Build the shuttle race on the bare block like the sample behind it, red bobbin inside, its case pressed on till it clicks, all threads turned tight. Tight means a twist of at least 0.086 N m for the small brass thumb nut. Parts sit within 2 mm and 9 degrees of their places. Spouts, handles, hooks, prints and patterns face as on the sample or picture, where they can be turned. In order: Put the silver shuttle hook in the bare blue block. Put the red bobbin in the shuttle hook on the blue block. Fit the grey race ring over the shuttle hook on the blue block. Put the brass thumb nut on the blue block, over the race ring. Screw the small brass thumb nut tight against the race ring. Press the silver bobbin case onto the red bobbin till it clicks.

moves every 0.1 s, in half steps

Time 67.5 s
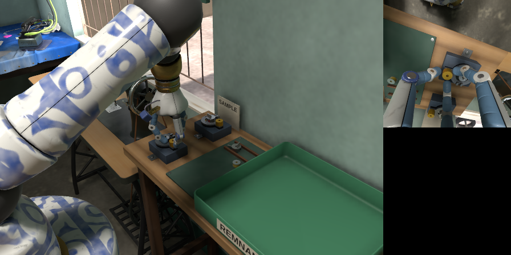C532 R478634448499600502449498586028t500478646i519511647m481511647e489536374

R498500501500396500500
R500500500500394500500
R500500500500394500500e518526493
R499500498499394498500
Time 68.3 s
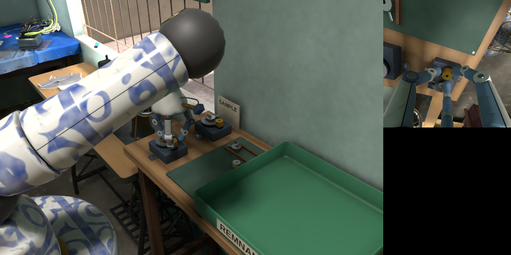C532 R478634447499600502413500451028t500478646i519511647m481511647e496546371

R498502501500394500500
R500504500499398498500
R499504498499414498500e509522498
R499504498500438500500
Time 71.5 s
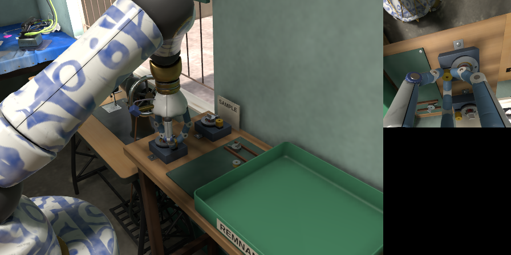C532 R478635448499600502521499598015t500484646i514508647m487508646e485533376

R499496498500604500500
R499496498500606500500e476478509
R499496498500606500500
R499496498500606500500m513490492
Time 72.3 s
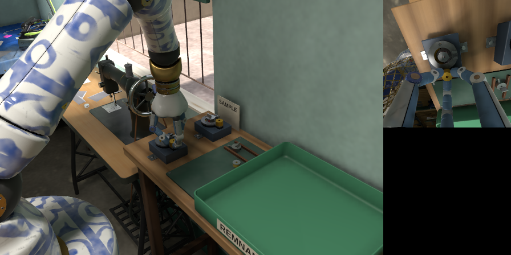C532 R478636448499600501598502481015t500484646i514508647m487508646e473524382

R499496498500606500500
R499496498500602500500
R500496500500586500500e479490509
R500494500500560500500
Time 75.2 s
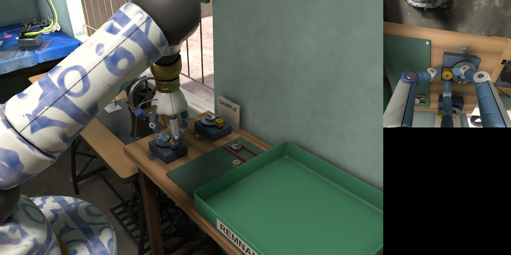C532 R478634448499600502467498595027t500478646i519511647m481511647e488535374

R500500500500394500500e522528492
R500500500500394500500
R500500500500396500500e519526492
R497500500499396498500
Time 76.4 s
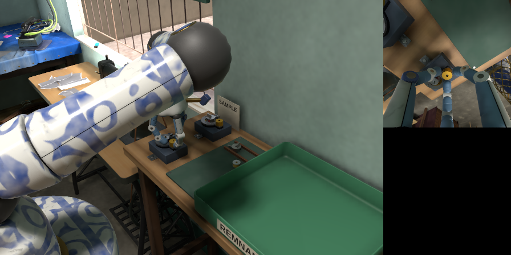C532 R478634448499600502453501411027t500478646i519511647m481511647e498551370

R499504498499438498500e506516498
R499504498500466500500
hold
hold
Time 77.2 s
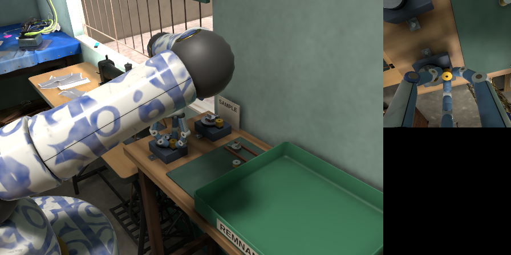C532 R478635447499600502480501402020t500481646i516509647m485509646e499553370

Rt500504500i495497500m504498500
R500500500500502500500t500499500m499500500
R500500500500506500500t500502499i496498498m504498498
R500500500500524500500t500507497i491495495m509494495
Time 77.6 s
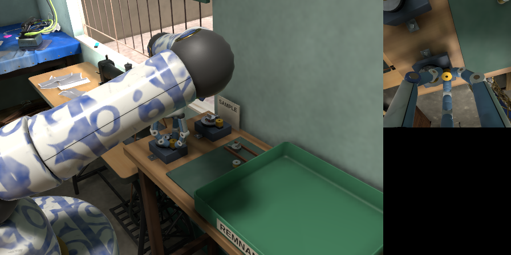C532 R478635447499600502475501403018t500482646i514508647m486508646e499553370

R498500501500546500500t500509496i490494494m511493494
R500498500500572500500
R500498500500594500500i489494494e493482504
R500498500500606500500t500509496i488493493m511492494
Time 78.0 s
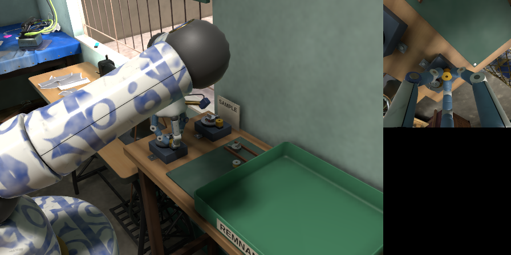C532 R478635447499600501427500432016t500483646i514508646m487508646e497550371

R500498500500606500500t500510495i487493492m513491492
R500498500500606500500t500511495i486492492e490480503
R500498500500606500500i487492492
R502498499500606500500
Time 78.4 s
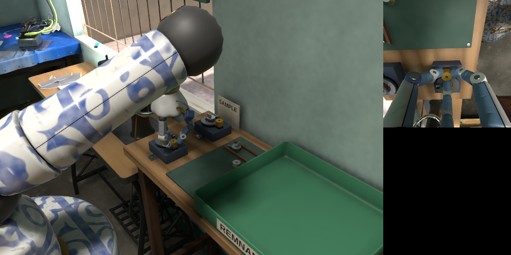C532 R478635448499600501400499502015t500483646i513508646m487508646e495545372

R502498499500606500500e487476506
R502498499500606500500
R502498499500606500500
R502498499500608500500e482476507
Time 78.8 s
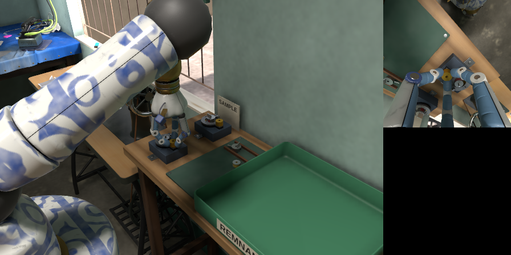C532 R478635448499600501431498572015t500484646i513508646m487508646e491539374

R502498499500606500500
R500498497500606500500
R500498497500606500500e479476506
R500498497500606500500
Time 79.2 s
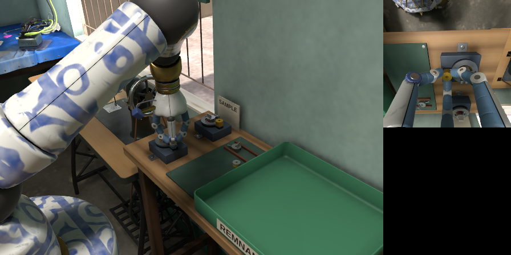C532 R478635448499600501502499600015t500484646i513508646m487508646e487535376

R500498497500606500500
R499498498500606500500e476476509
R499498498500604500500
R500496497500606500500m513489492
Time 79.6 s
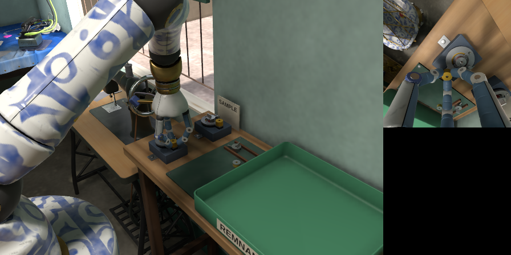C532 R478635448499600501571500571015t500484646i514508646m487508646e482530378

R499496498500606500500
R499496498500606500500e474480509
R499496498500606500500
R499498498500606500500
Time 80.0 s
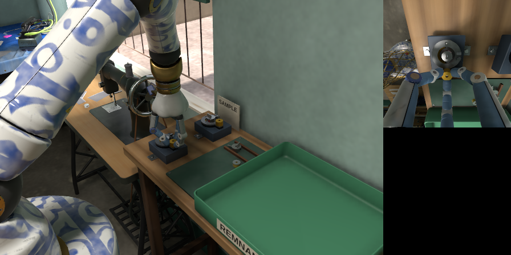C532 R478636448499600501600501500015t500484646i514508646m487507646e476526381

R499496498502606499500
R499496498502606499500e470484511
R499496498500602500500
R499496498500584500500
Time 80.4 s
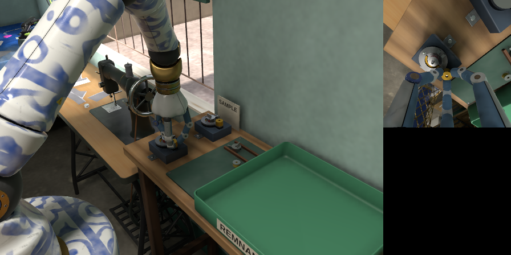C532 R478636448499600502573502432015t500483646i514508646m487507646e470523384

R498496501500560500500
R500496500500534500500i486491492m512491493
hold
hold
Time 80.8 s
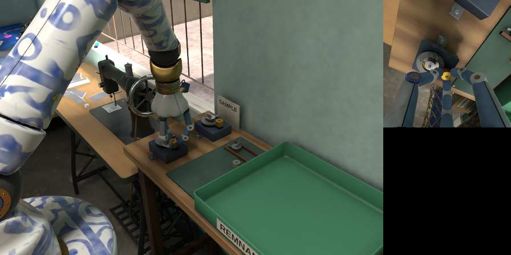C532 R478636448499600502557502418015t500483646i513508646m487507646e467522385

hold
hold
R499494498
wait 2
Rt500508496i490493494m510494494
R498494501500498500500t500503499i497497498m503498498
Rt500499500i501500500m499500500
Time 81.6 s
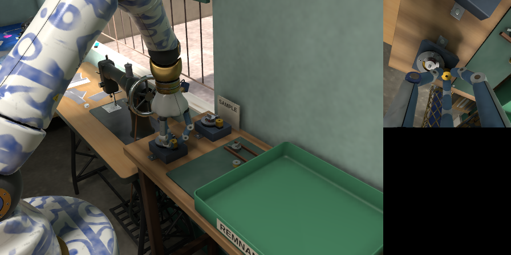C532 R478635448499600501558502419017t500483646i514508646m486508646e467522385

R499494498500494500500t500499500i501501500m499500500
R499494498500476500500t500498500i501501500m499500500
R500496500500454500500t500497500i501501500m498501500
R500496500500426500500i502501500e525508487
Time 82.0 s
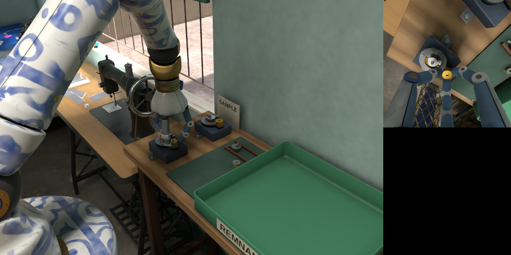C532 R478634448499600502576502435022t500480646i516510647m484508647e468522384

R500496500500406500500m497502500
R502498499500396500500i502501500m497502500
R500500500500394500500e531516485
R500500500500394500500t500499500
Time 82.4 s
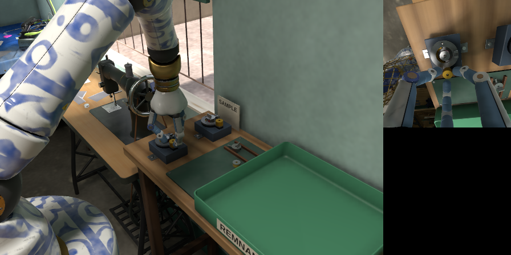C532 R478634448499600502600501505026t500479646i518511647m481510647e474524381

R502500499500394500500i501500500
R500500500500394500500e533520486
R500500500500394500500
R500500500500394500500
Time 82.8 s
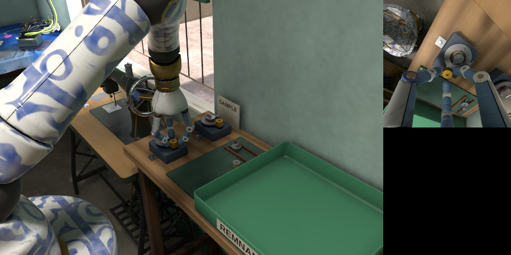C532 R478634448499600502568499573027t500478646i519511647m481510647e481528378

R498500501498394501500e527524489
R498500501500394500500
R500500500500394500500e527526489
R499500498499394498500
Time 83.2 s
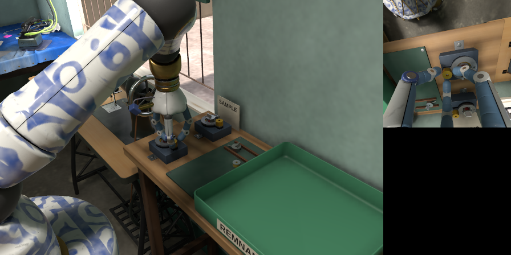C532 R478634448499600502497498600027t500478646i519511647m481510647e486533375

R500500500499394498500e525528490
R500500500500394500500
R500500500500394500500
R500500500500394500500e518526493
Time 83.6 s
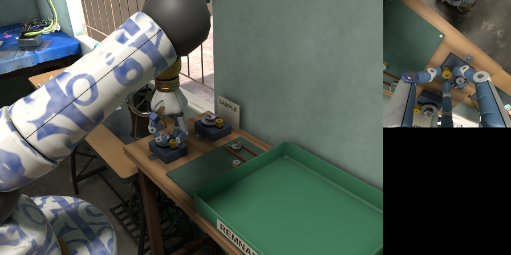C532 R478634448499600502427498569027t500478646i519511647m481510647e491538373

R500502500500394500500
R502500499499394498500e518528493
R500500500499394498500
R498500501500394500500
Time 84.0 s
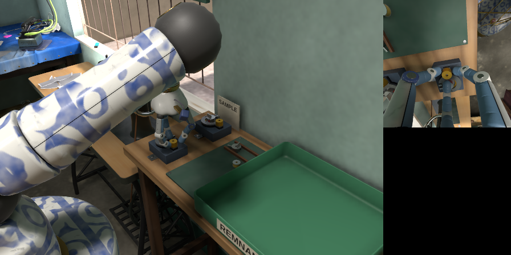C532 R478634448499600501400499498027t500478646i519511647m481511647e494544372

R500500500500394500500e513524494
R499500498500392500500
R500500500500394500500e512524496
R500502500499394498500
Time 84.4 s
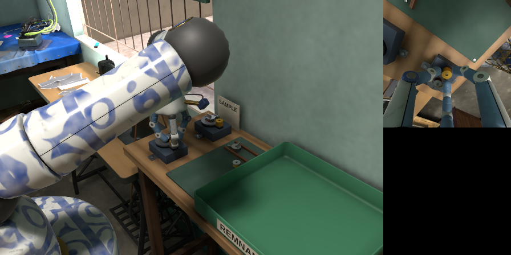C532 R478634447499600501431500428027t500478646i519511647m481511647e497549371

R500504500499398498500e510524497
R500504500500416500500
R500504500500440500500
R500502500500468500500
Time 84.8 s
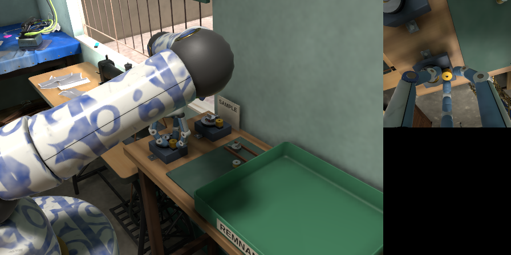C532 R478635448499600501479501402027t500478646i519511647m481511647e499553370

hold
hold
hold
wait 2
R500502500
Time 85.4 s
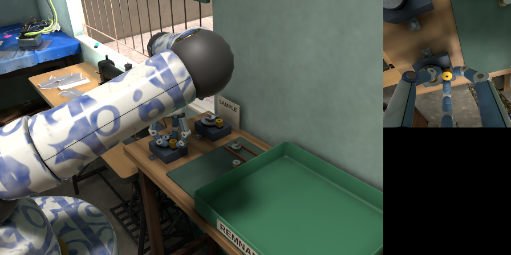C532 R478635447499600501480501402027t500478646i519511647m481510647e499553370

hold
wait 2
Rt500504500i495497500m505498500
R500500500500502500500
Rt500504500i495497500m505498500
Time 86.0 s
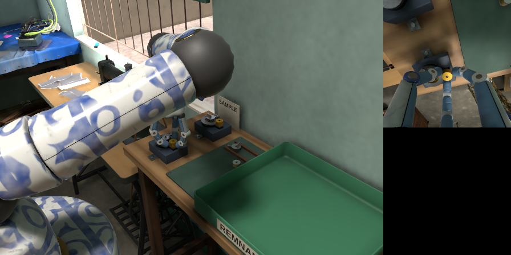C532 R478635448499600501480501402021t500481646i516509647m484509647e499553371

R500500500500502500500t500504501i495497500m505497500
R499500498500502500500t500504500i499500499m502498499
R500500500500506500500t500502499i496498498m503498498
R500500500500524500500t500506496i490495494m509495495
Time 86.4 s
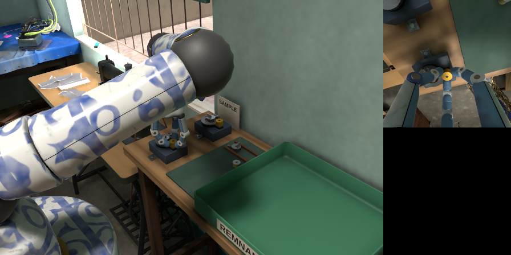C532 R478635447499600501477501403017t500483647i515508647m486508647e499553371

R500500500500546500500t500510495i485492492m514492493e499494498
R500498500502574499500t500508496i488493494m511493494
R500498500502596499500i487493494e494484502
R500498500500606500500t500509496i486493493m512493493
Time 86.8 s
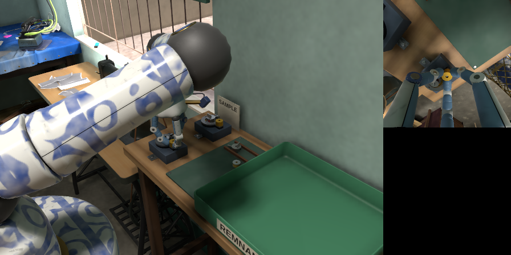C532 R478635447499600502433501425015t500484646i514507647m487508646e498550371

R500498500501608502500t500511495i484492492m513492492
R500498500500606500500i484492491m514491492
R500498500500608500500e488478504
R500498500500610500500
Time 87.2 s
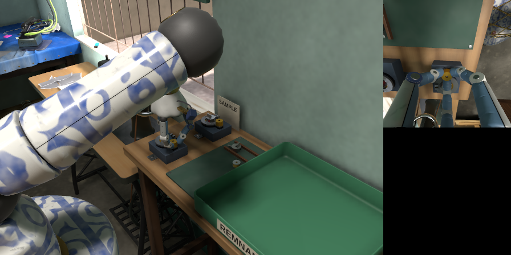C532 R478635448499600501400499495015t500484646i513507647m487507646e495545372

R502498499501608502500
R502498499500608500500e485476504
R502496499500608500500
R500496500500608500500
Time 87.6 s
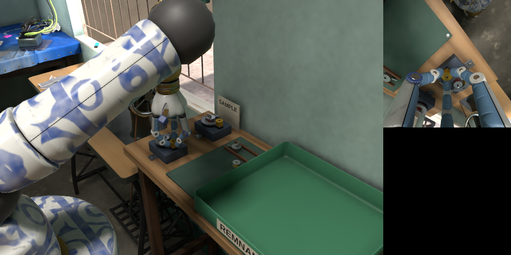C532 R478635448499600501426498567015t500484646i513507647m487508646e492540374

R499498498500608500500e482476507
R499498498500608500500
R500496497500608500500
R500496497500608500500e478474508
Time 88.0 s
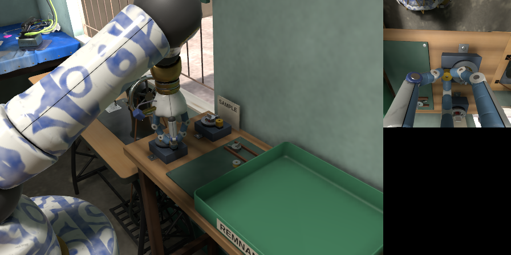C532 R478635448499600501496499600015t500484646i513507647m487508647e487535376

R500496497500608500500
R500496497500608500500
R499496498500606500500e475478510
R499496498500608500500
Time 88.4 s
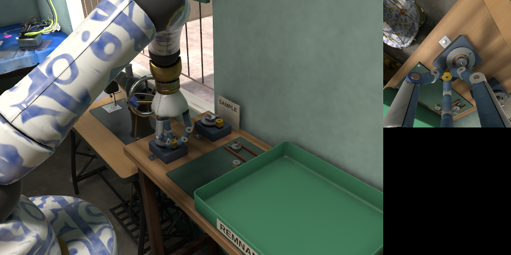C532 R478635448499600501568500573015t500484646i514507647m487508647e482530378

R499496498500608500500
R499496498502606499500
R499496498502606499500i482494491e474480509
R499496498500608500500
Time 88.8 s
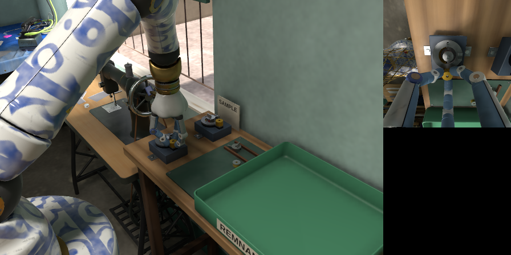C532 R478636448499600502600501503015t500484646i516505647m489510646e476526381

R500494500500606500500i481497491m511487492
R499496498500594500500i480499491m509484492
R499496498500578500500
R500496497500568500500i479501491m508482492
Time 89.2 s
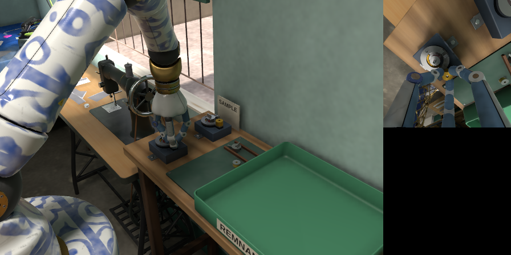C532 R478635448499600502580502440015t500484646i515503646m491512646e470523383

R499496498500566500500t500511494i480502491m507481491e484492505
R497496497500566500500i480504492m507480491
R497496497500566500500
R496496498500568500500
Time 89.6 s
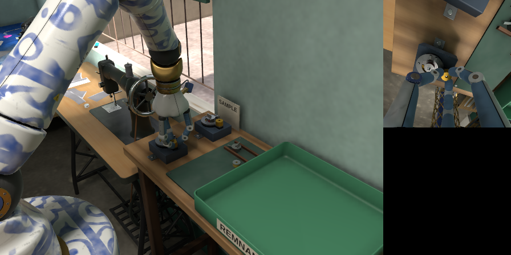C532 R478635448499600502543502410014t500484646i513505646m488511647e467521385

R496496498500564500500
R496496498500540500500
hold
hold
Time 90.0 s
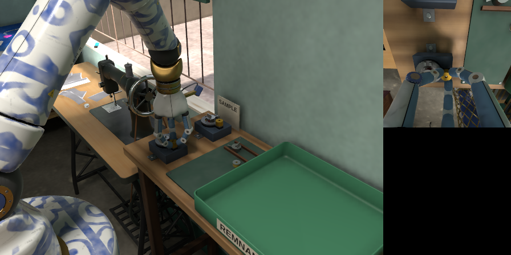C532 R478635448499600502513502401014t500484646i513505646m488511647e464521386

R494496499498514501500e485496507
R494496499498530501500
R494496499500536500500t501512494i485499493m509481491e469494512
R496496501500536500500t501512494i486496493
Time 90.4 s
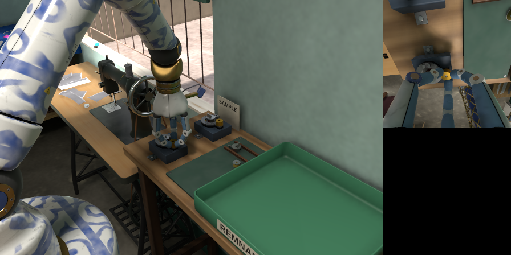C532 R478635448499600502496502400015t500483646i510510646m488510646e460520388

R496496501500522500500
R498496501500508500500i491491494
Rt500513494i492489494m511488492
hold
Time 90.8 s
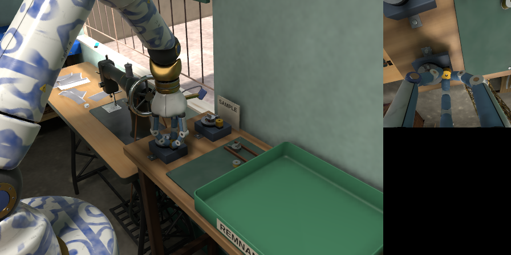C532 R478635448499600501485501401014t500483646i508512646m486504646e458520389

R501498502500502500500i492489494m511490492e491498505
R501498502500514500500i492488494e482498510
R500498503500528500500i493487494
R501498502500536500500e463498518
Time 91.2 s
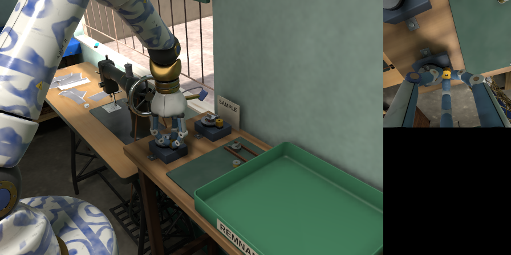C532 R477635448498600501475501403014t500482647i510511646m488505646e455519390

R501496502500534500500e448500525
R501496502500522497500i491487493m509490493
Rt500514493i488487492m509493495
Ri488485491m507498498
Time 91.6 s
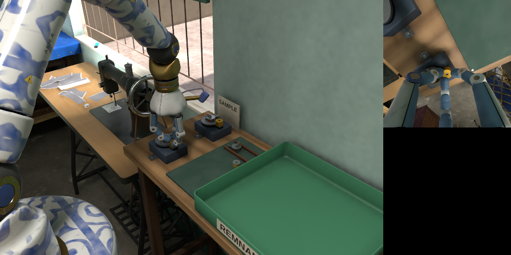C532 R477635448499600502459501409013t500484646i513510647m489501644e448519393

Rt500508496i494489495m502503501
R502504499500502500500t500499501i494495497m505503499
R502506499498514501500i494496497m506502498e476508515
R502506499498528501500t500501500i493495496m507501497e450512528
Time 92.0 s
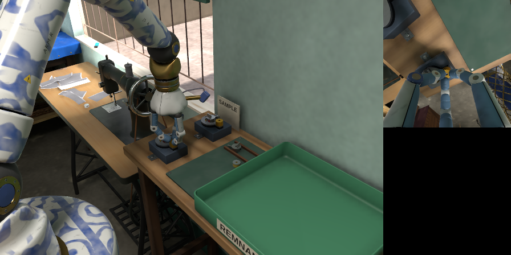C532 R478634448499600502454501411008t500488644i510506645m488502645e446519394

R500506500498534501500t500502499i493495496m509500496e438518532
R500504500500534500500t500503499i491495495m509499496e440520531
R500504500499522498500t500503498i490495494m510498495
Rt500504498i488495494m510496495
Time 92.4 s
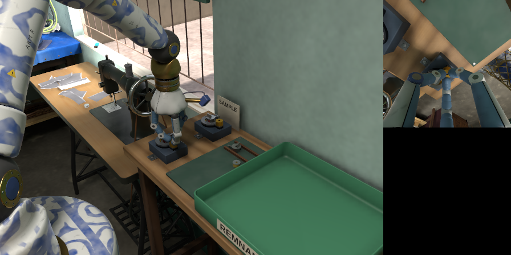C532 R478635448499600502436501424007t500489644i511505645m490504645e435522399

Rt500505498i487494493m511495494
Rt500505497i486494492m512495493
hold
R500504500500498500500t500501499i491497495m507498496e494504505
R500504500500496500500t500494501i501502499m498503500e489506506
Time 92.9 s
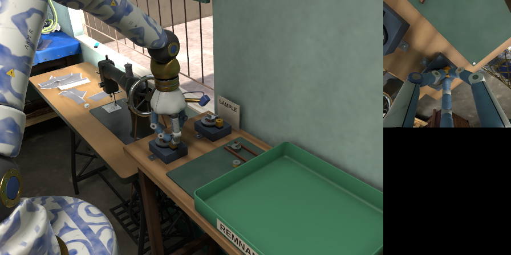C532 R478635448499600502435501424007t500489644i511505645m490504645e435522400

Rt500489503i507506501m492506502e489506506
R500502497500492500500t500489503i508506501m490507502
R500502497500478500500t500493502i509506502m490507502e489506506
R500500500500458500500i505503501m496503501
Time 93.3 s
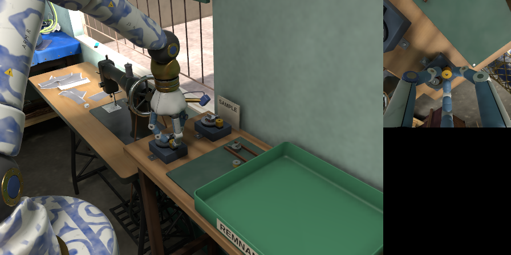C532 R478635448499600502441501419027t500478646i519511646m481511646e433523401

R498500501500434500500i501501500
R502500499500416500500i499500500
R502502499500408500500m501499500
R500502500500406500500t500501500
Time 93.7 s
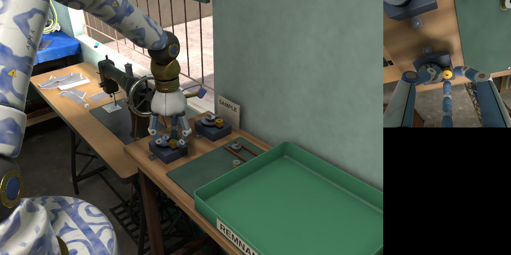C532 R478635448499600502494502400030t500477647i520512646m480512647e436522399

R500500500500406500500
R502500499500406500500
R502502499500406500500
R500502500500408500500
